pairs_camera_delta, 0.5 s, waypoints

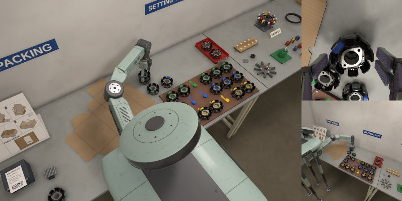R -39 -175 1546, 0 58 82, 27 -79 56, 93. Base. Camera 1225, 0 -58 -82

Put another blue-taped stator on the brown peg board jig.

position x=+0 y=+5 z=+7 rotation rx=+0.1 ry=+0.0 rz=+0.0 grip=-21 | base forward=+0 left=+0 turn_left=+0.0
